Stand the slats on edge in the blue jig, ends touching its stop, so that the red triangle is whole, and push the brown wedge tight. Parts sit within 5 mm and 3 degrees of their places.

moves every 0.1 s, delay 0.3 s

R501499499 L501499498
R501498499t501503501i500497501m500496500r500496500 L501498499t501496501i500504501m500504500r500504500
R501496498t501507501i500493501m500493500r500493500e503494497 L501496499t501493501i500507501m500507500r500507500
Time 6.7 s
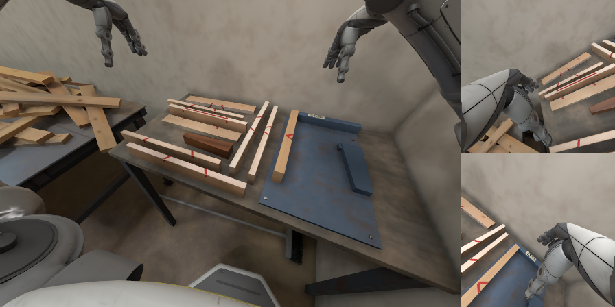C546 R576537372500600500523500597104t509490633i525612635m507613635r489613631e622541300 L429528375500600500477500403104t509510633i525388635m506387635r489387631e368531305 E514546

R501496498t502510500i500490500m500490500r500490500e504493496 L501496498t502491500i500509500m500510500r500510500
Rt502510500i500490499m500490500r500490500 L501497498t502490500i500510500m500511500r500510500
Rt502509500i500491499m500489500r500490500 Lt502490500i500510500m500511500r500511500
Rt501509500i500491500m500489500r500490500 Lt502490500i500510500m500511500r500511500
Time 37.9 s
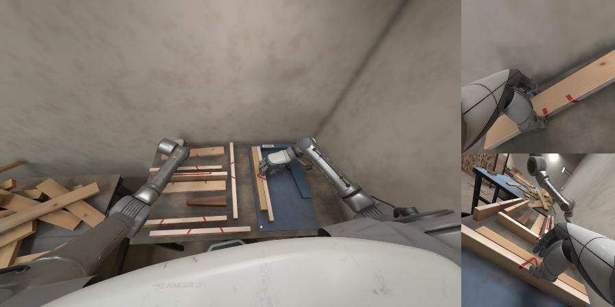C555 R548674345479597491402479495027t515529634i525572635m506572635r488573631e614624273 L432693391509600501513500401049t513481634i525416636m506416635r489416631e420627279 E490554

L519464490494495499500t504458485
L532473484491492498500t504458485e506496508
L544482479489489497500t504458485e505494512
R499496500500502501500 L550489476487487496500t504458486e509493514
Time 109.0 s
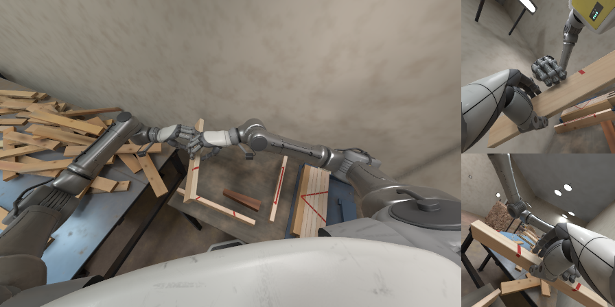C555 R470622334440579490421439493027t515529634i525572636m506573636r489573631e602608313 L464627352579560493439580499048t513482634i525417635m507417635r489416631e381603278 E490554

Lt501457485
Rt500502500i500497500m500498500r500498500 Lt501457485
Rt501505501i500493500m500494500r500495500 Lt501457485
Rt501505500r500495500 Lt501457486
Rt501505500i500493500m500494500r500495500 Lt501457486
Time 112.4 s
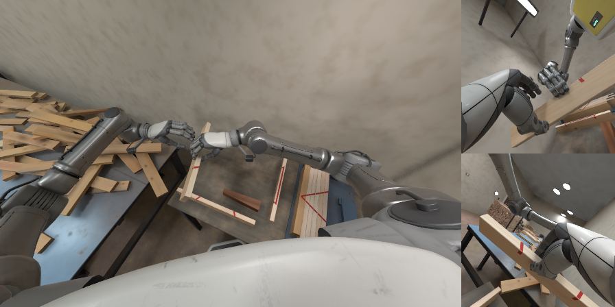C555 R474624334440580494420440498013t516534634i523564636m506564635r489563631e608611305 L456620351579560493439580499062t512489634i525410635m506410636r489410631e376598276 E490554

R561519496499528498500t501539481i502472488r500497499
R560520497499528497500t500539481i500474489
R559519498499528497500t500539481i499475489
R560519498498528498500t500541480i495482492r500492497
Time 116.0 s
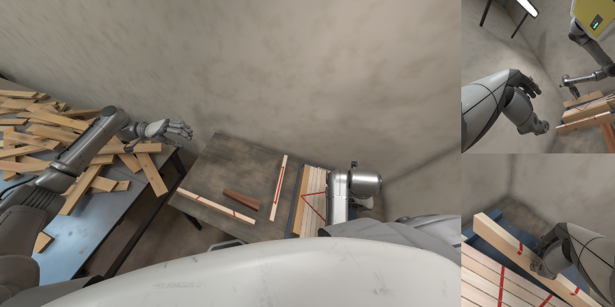C554 R628669309484597516591521465014t516535634i526565636m506564635r488563631e579642233 L454619352579560493439580499062t512489634i525410635m506410636r489410631e375598277 E490554

R502511500498498503500t499539481i498475489
R503520500498498506500t499539481i496476489m500490495
R503527501498497509500t499539481e508498503
R503528502499498509500t499539482i503474489e516496498
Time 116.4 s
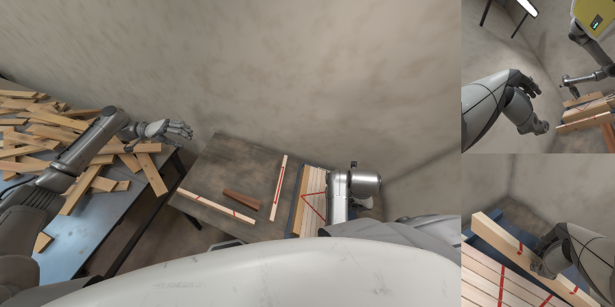C554 R628671309483597515591521465014t516534634i526564636m506564635r488564631e579642233 L454619352579560493439580499062t512489634i525410635m506410636r489410631e375598277 E490554

R503524502501499508500t499539482e518495495
R501518503502500506500t499539481i502475489e515495495
R499510505502500504500t498540481i498478490e511497499
R499504505t498540481i499477490e507498502
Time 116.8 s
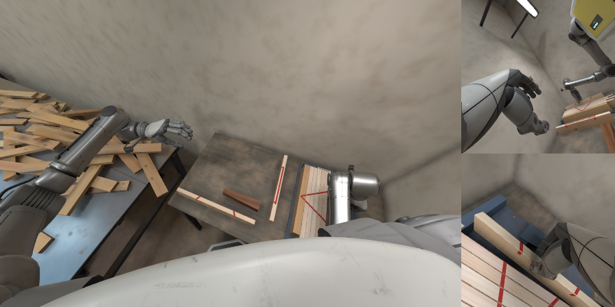C554 R629683310471595512589532468013t516534634i522564636m506564635r488563631e584641232 L454620352579560493439580499062t512489634i525410635m506410636r489410631e375598277 E490554

R498502505t498540481i502475489m500491496e503500504
R498501504t498540481
Rt498540481
Rt498540481i501476489
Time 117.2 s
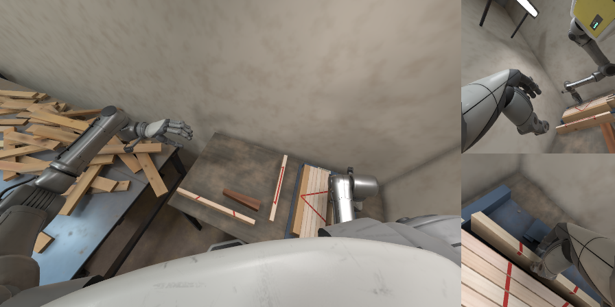C554 R629687312466593514588537469014t516534634i520564635m506564635r488563631e588640232 L454620352579560493439580499062t512489634i525410635m506410636r489410631e375598277 E490554

Rt497540480
Rt497540480
Rt497521492i501486495m500495498r500497499
Rt500500501i500500501m500499500r500499500
Rt500499500i500501500m500501500r500501500
Ri499501500
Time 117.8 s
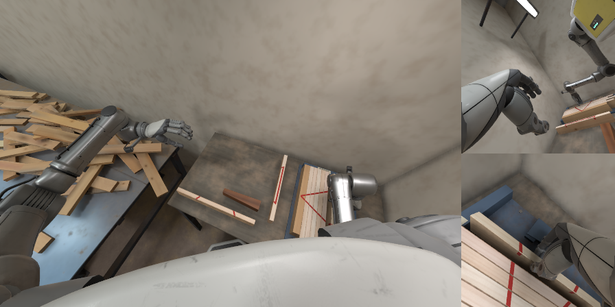C554 R628687313466593514588537469014t516534634i521564635m506564635r488563631e588640233 L454620352579560493439580499062t512489634i525410635m506410636r489410631e376598278 E490554

Rt500501499i499501499m500502500r500502500
Ri499501500m500502500r500502500
Rt500497500i499504500m500504500r500504500
Rm500503500
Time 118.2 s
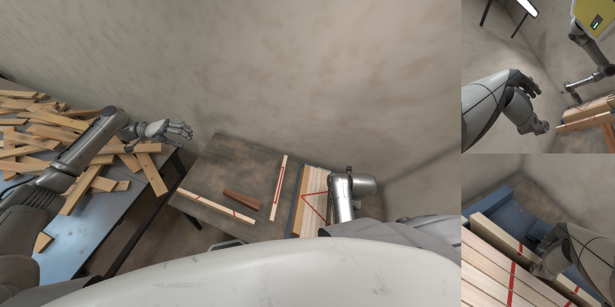C554 R628687313466593514588537469019t515531634i520566636m506566635r488564631e588640233 L454620352579560493439580499062t512489634i525410635m506410636r489410631e375598277 E490554

R500498498501501501500i500503500r500504500
R500497498501502502500t500499500i501501500
R498496499501503503500
R496495500501504503500t500501500i501501500
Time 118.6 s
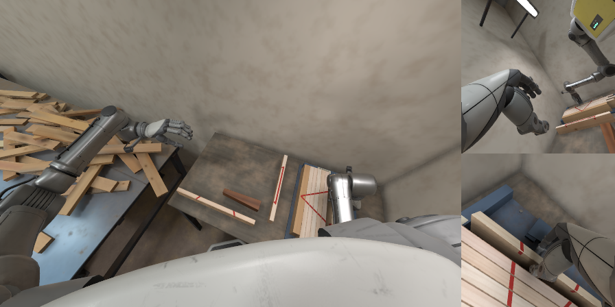C554 R628687313465593514587537468024t515529634i520569636m506569635r488568631e588640232 L454620352579560493439580499062t512489634i525410635m506410636r489410631e375598277 E490554

R494495501501504503500t500501500m500501500
R491496502501503502500i501500499e500500501
R491498503i502500500e504498498
R494499501i503500500r500501501e506498498
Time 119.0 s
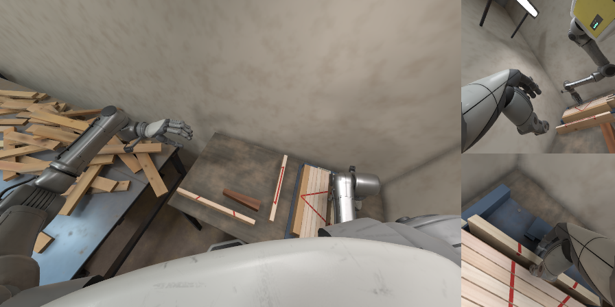C554 R627685313462591518584542464022t515531634i521570636m506569635r488570631e586641234 L454620352579560493439580499062t512489634i525410635m506410636r489410631e375598277 E490554

R497499500e505499499
Rt500501500r501501500e503499500
hold
hold
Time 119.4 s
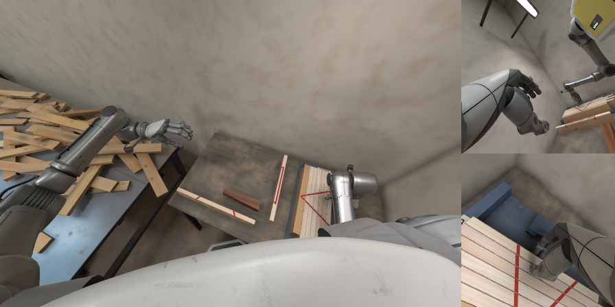C554 R624685314462591519583542463024t515530634i524570635m506570635r488571631e588640233 L454620352579560493439580499062t512489634i525410635m506410636r489410631e375598277 E490554

hold
R501495499500500499500
R502490498499500496500
R500482498496497491500
R496477498495493487500i501500500
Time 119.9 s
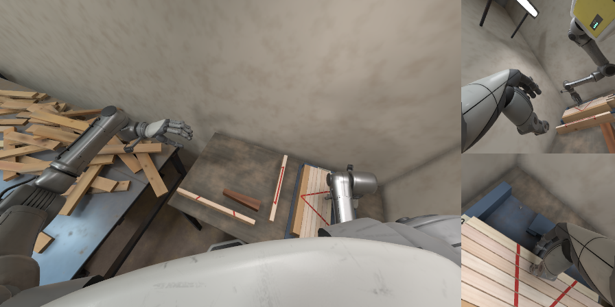C554 R624685314462591518583542463023t515531634i524570635m506570635r489571631e588640232 L454620352579560493439580499062t512489634i525410635m506410636r489410631e375598277 E490554

R486480498496484487500
R475486498497475489500e513493482
R466493499499468493500e515490476
R461498499500463497500e516488474
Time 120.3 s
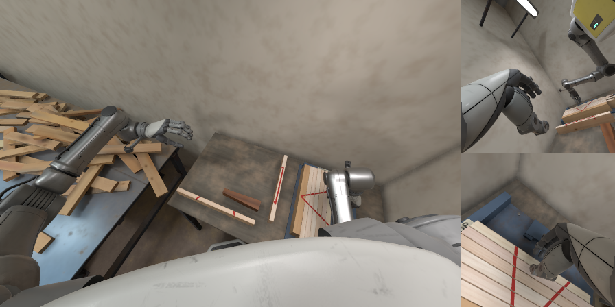C554 R623677314475596511591527469023t515531634i525570635m506570635r489571631e591639231 L454620352579560493439580499062t512489634i525410635m506410636r489410631e375598277 E490554

R459500499501461500500e517486475
R458500499501461500500e519485479
R458500499502461500500e522483483
R458500499502461501500e524483488
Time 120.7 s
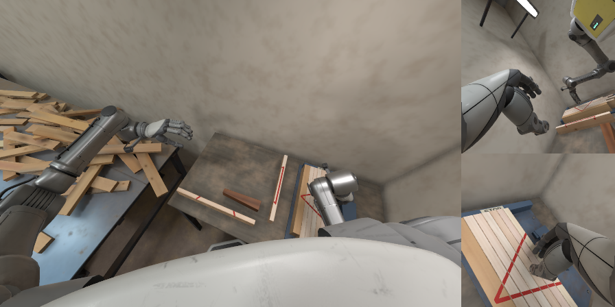C554 R609674313483599499597517516023t515531634i525570635m506570635r489571631e598633220 L454619352579560493439580499062t512489634i525410635m506410636r489410631e375598277 E490554

R458499499502461501500e525483494
R458499499502461501500e526483500
R459500498502462501500e527483506
R459500498502462501500
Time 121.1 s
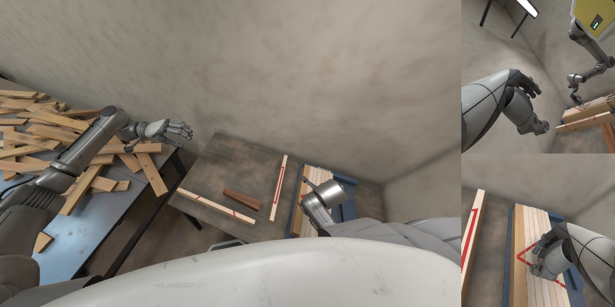C554 R591674313487599491572515568023t515531634i525570635m506570635r489571631e608626215 L454619352579560493439580499062t512489634i525410635m506410636r489410631e376598277 E490554

R458500499502461502500
R458499499502461502500
R458499499502461502500
R459499498501461502500
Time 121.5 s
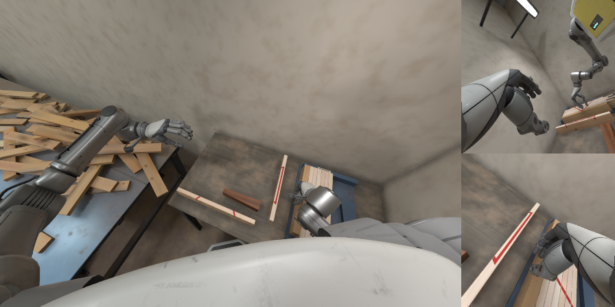C554 R573675312494599488523513596023t515531634i525570635m506570635r489571631e619620220 L454620352579560493439580499062t512489634i525410635m506410636r489410631e375598278 E490554

R458499498501461503500
R458499499501462503500
R459499499501462503500
R459499498500461503500
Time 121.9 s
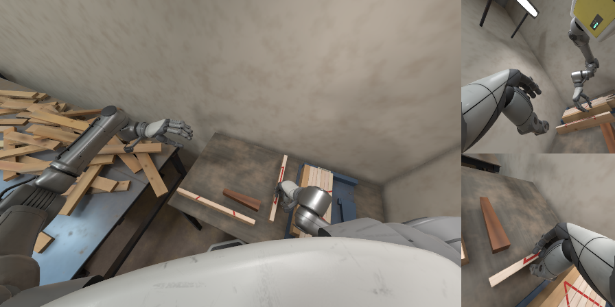C554 R555675311500599488465511593023t515531634i525570635m506570635r489571631e628616236 L454620352579560493439580499062t512489634i525410635m506410636r489410631e375598277 E490554

R459499498500461503500
R459499499500461503500
R458499499499461503500
R458498499499461503500
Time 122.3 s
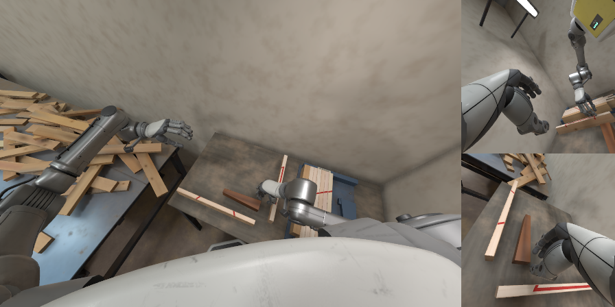C554 R537675311504599491420509559023t515531634i525570635m506570635r489571631e631612262 L454620352579560493439580499062t512489634i525410635m506410636r489410631e375598277 E490554

R459498499499462503500
R458498499498461502500
R457498499498461502500
R458498499498462502500
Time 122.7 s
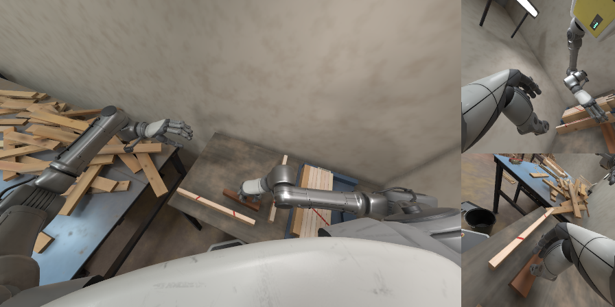C555 R519675310506600494400506505023t515531634i525570635m506570635r489571631e622609292 L454620352579560493439580499062t512489634i525410635m506410636r489410631e375598277 E490554

R458498498498461502500
R458497498498461502500e432490546
R458498498498462501500
R461500498498465501500
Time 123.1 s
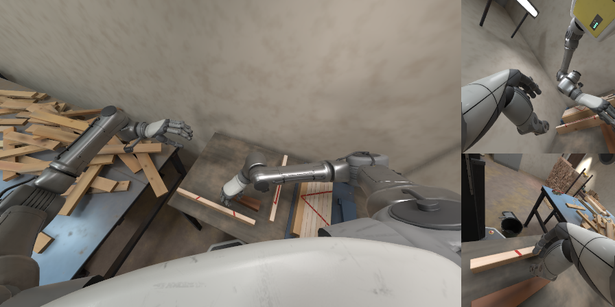C555 R501675309507600495414504449023t515531634i525570635m506570635r489571631e599603318 L454620352579560493439580499062t512489634i525410635m506410636r489410631e375598276 E490554

R469506498498473501500
R479512498499481500500
R491513498500490500500
R498511499
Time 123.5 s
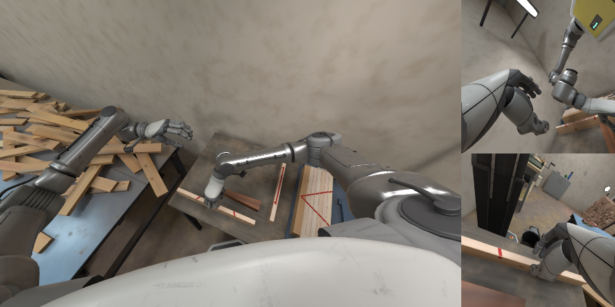C555 R485676309507600497453501412023t515531634i525570635m506570635r489571631e571601330 L455620351579560493439580499062t512489634i525410635m506410636r489410631e376598276 E490554

R501506499
hold
R501499500500500500500
hold
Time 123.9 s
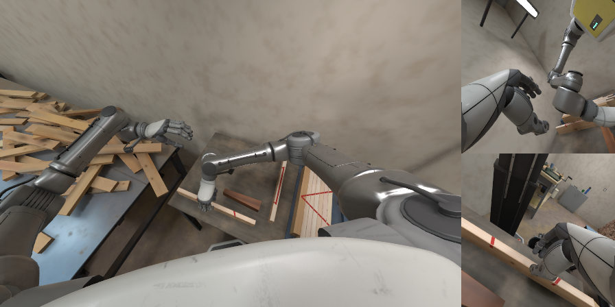C555 R481681309508600497465500406023t515531634i525570635m506570635r489571631e564603329 L455620351579560493439580499062t512489634i525410635m506410636r489410631e376598276 E490554

hold
R501504499
R502509500
R502512500
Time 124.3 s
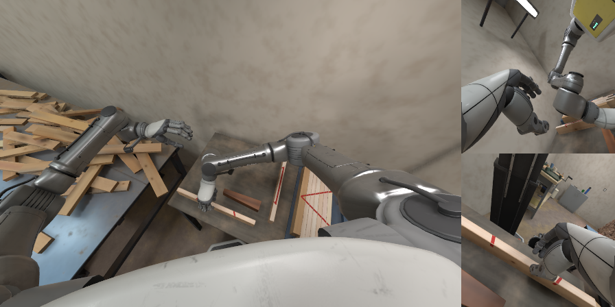C555 R481682309508600497465500406023t515531634i525570635m506570635r489571631e564603329 L455620351579560493440580499062t512489634i525410635m506410636r489410631e376598276 E490554

R502513500
R501511499
R501507499
R501503499
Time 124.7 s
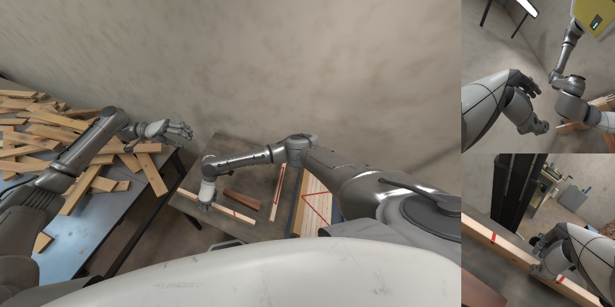C555 R481686309508600497465500406023t515531634i525570635m506570635r489571631e563605328 L455620351579560493440580499062t512489634i525410635m506410636r489410631e376598276 E490554

hold
hold
hold
hold
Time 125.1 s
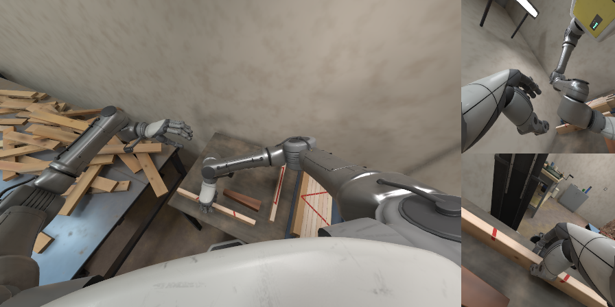C555 R481689309508600497465500406023t515531634i525570635m506570635r489571631e562606327 L455620351579560493440580499062t512489634i525410635m506410636r489410631e376598276 E490554

hold
R502499499
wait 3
Rt500502500i500496500m500498500r500497500
Rt501504501i500495500m500496501r500496500
R501499500i500495500r500496500
Rt500501500i499500500m500495500r500496500
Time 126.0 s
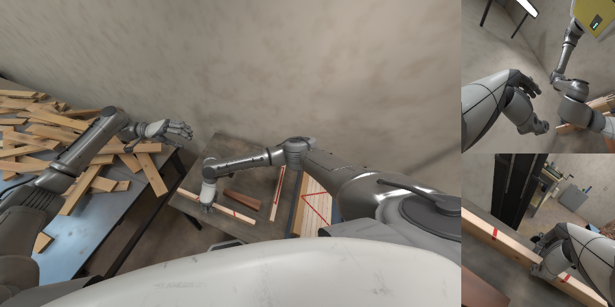C555 R481689309508600497465500406022t515531634i525570635m506570635r489571631e563606327 L455620351579560493440580499062t512489634i525410635m506410636r489410631e376598276 E490554

Rt500503499i499498499m500499499r500495500
Rt502516495i499491497m500496498r500494500
Rt503529490i498484495m500493497r500497499
Rt504537484i498480492m500490496r500495498
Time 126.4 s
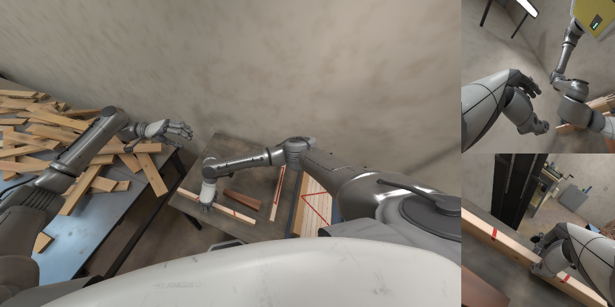C555 R481689309508600497465500406018t516533635i525567636m506566636r489566631e563606327 L455620352579560493440580499062t512489634i525410635m506410636r489410631e376598276 E490554

R501497499t504536484r500494498
R501493499500499500500t504535484i497480492r500494498
R501484499500499501500t504535484
R501473499499499501500t504535484r500493497
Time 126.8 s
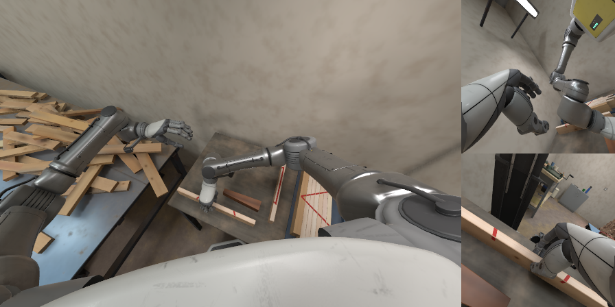C555 R481689309508600497465500406014t516535634i526566636m506566635r489565632e563606327 L455620351579560493440580499062t512489634i525410635m506410636r489410631e376598276 E490554

R502463500494500502500t504535485
R503457502488503504500t504534485r500494498
R505459505486508506500t504535485
R509469508488516506500t504535485e531495499
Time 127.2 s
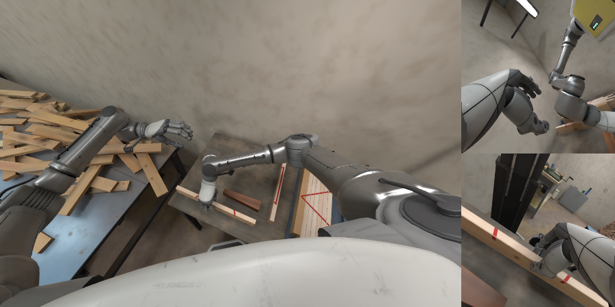C555 R481680309507600495466498406014t516536634i525566636m506566635r489565631e565602330 L455620351579560493440580499062t512489634i525410635m506410636r489410631e376598276 E490554

R512481510492525504500t504535485e542499492
R514491512496533502500t504535485e550502485
R515496513499537500500t504535484
R515498513501539500500t503535484
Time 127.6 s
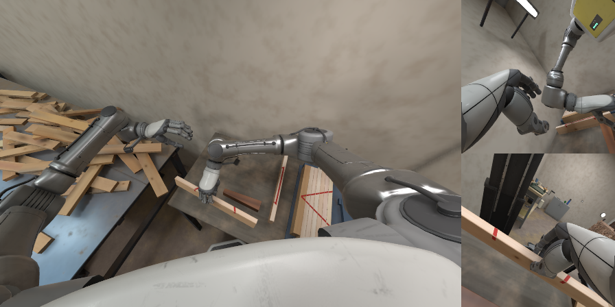C555 R483665311496598478451479415014t516536634i524566636m506566635r489565631e580599329 L455620351580560493440580499062t512489634i525410635m506410636r489410631e376598276 E490554

R515498512501539500500t503535485
R515498512500538499500t503535485
R514498512500538499500t503535485e532525453
R513498512501538500500t503535484e523539441
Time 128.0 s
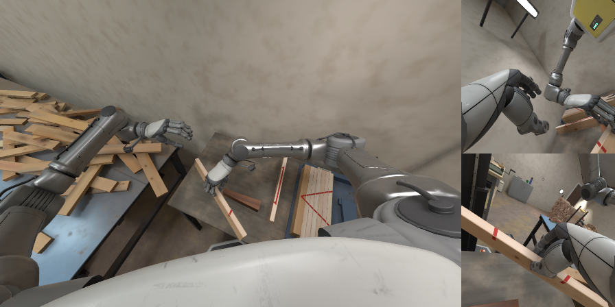C555 R488663318485597482414478454014t516536634i524566636m506566635r489565631e601601319 L454619351579560493440580499062t512489634i525410635m506410636r489410631e375598276 E490554

R516498510501539499500t503535484
R520498507500539498500t503534485
R529499502500539498500t503534485
R540501495500539497500t503534485
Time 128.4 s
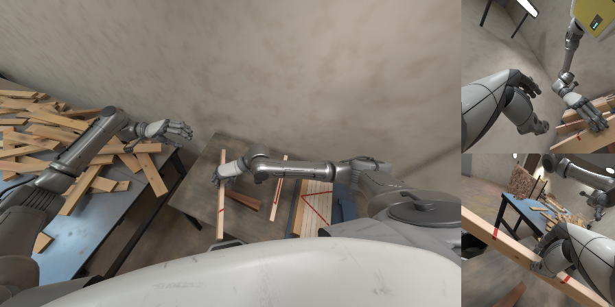C555 R494662324479598492402480508014t516536634i524566636m506566635r489565631e612615295 L454619351579560493439580499062t512489634i525410635m506410636r489410631e375598276 E490554

R549501490498539496500t503535484
R553501487497539496500t503534484
R556501485497539496500t503534485r500493497
R556502485496539496500t503534485
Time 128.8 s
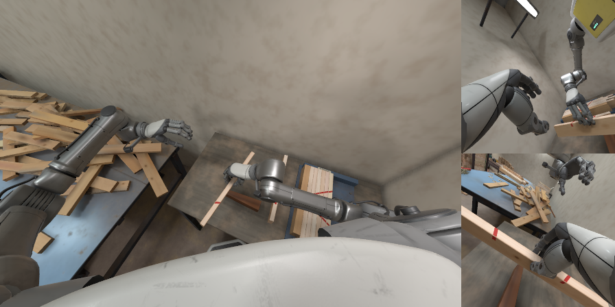C555 R508662325481598502422484561014t516535634i524566636m506566635r489565631e613628261 L454619352579560493440580499062t512489634i525410635m506410636r489410631e375598277 E490554

R556502485495538497500t503534485
R556502485495538497500t503534485r500494498
R556501486495538498500t503534485
R557501485495539499500t502534485
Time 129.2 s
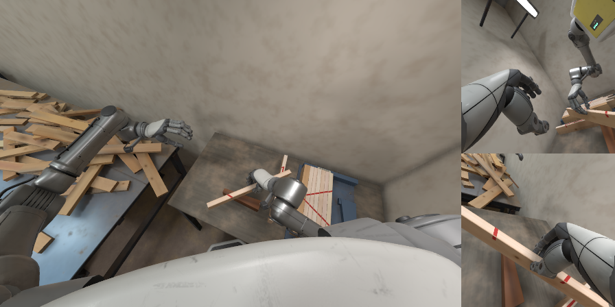C554 R532662320487599504468491594014t516536634i524566636m506566635r489564631e607631230 L454619352579560493439580499062t512489634i525410635m506410636r489410631e375598277 E490554

R557501485495539499500t502534485
R557501485495538500500t502534485
R557501485495538501500t502534485
R558501485496539502500t502534485e473505491
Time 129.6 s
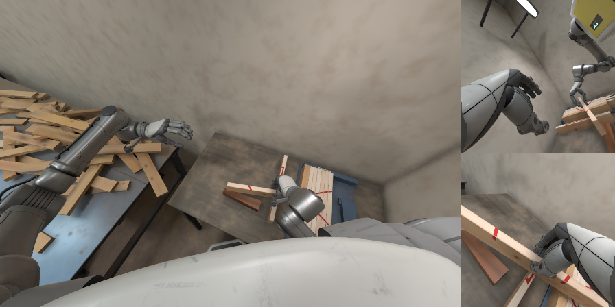C554 R560663314489599503531500595014t516536634i524566636m506566635r489564631e595631210 L454619352579560493439580499062t512489634i525410635m506410636r489410631e376598277 E490554

R557501485496539502500t502534485e482505499
R557502484496539502500t502534485e497503506
R557502484497539503500t502534485e498505510
R558501484497539504500t502534485r500493497e501506513
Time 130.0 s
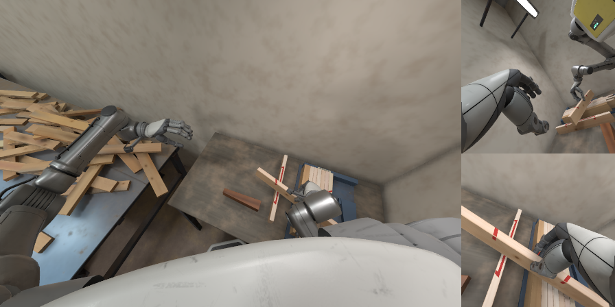C554 R581663309487599503572507569014t516536634i524566636m506566635r489564631e586632205 L454619352579560493440580499062t512489634i525410635m506410636r489410631e376598278 E490554

R557501484498538504500t502534485e506506516
R557501484498538503500t502534485e503508520
R551503485499535503500t502534485e498509521
R541507488500529503500t502534485r500494498e506503515
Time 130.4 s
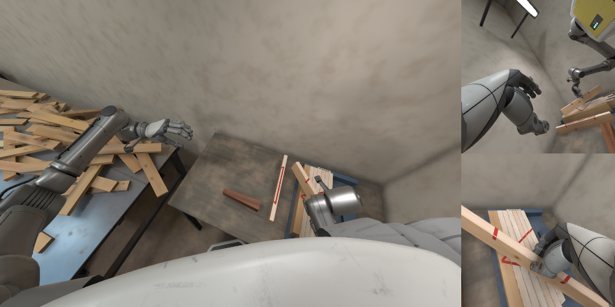C554 R605664303483598508597516518014t516536634i524566636m506566635r489564631e587634209 L454620352579560493439580499062t512489634i525410635m506410636r489410631e376598277 E490554

R528510491500520502500t502534485e511499508
R515510494499511500500t501534485e506499503
R506507496t501534485e501501502
Rt501534485r500493497e500501501
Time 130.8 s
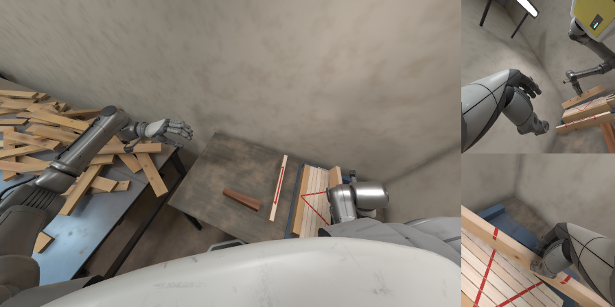C554 R625667298483597516594521472014t516536634i524566636m506565635r489564631e589635214 L454620352579560493439580499062t512489634i525410635m506410636r489410631e375598277 E490554

R500499499500500500500t501534485
Rt501534485
Rt501534485
R500503498501500501500t501534485
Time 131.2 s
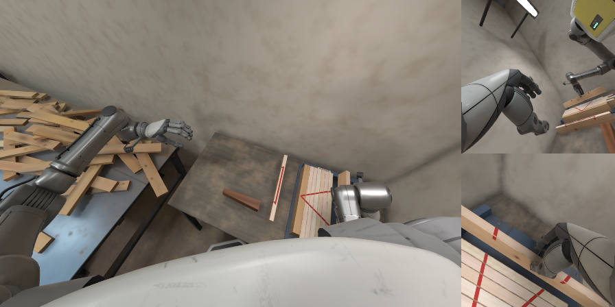C554 R628669297484597516592521466014t516536634i524566636m506565635r488564631e589635215 L454620352579560493439580499062t512489634i525410635m506410636r489410631e375598277 E490554

R500511497503499503500t501534485
R501520497504499506500t501534485
R501527497505499508500t501534485e504494488
R501527499505500508500t501534485e511491487
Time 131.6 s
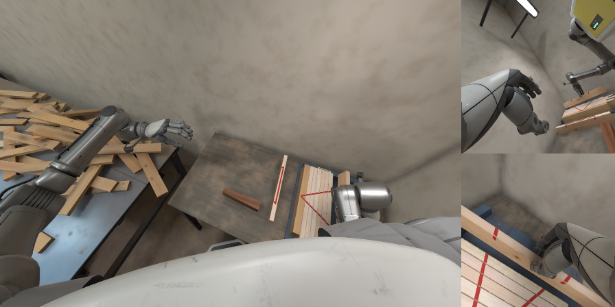C554 R628671297482597517591523467014t516536634i524566636m506565635r488564631e588635214 L454620352579560493439580499062t512489634i525410635m506410636r489410631e375598277 E490554

R502523501505500507500t501534485e507495494
R501517503503500506500t500534485e502500501
R499510505502500504500t500534485i498480492
R498505506t500534485
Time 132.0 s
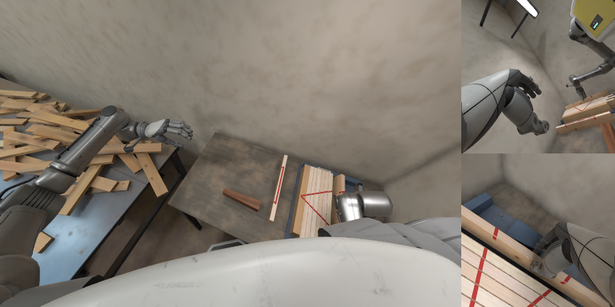C554 R628683298470592524588537470014t516536634i524566636m506565635r488564631e590633210 L454620352579560493439580499062t512489634i525410635m506410636r489410631e375598278 E490554

R498502505t500534485
Rt500534485i497481493
R500499503t500534485
Rt500534485m499491497
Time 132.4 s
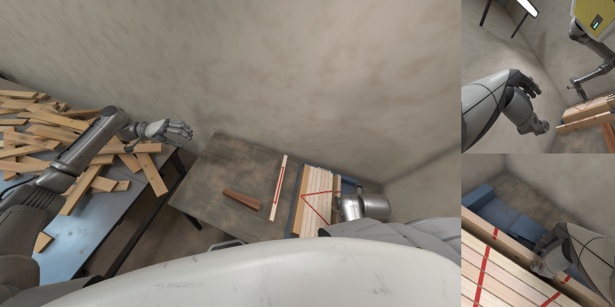C554 R627687300467591525587540470014t516535634i525566636m506565635r488564631e590634211 L454620352579560493439580499062t512489634i525410635m506410636r489410631e375598277 E490554

Rt500534485
Rt500534485
Rt499518494i499490497m500496498r500497499
R500500502t500501500i500499500m501500500r500499500
Rt500499500i500501500m501501500r500501500
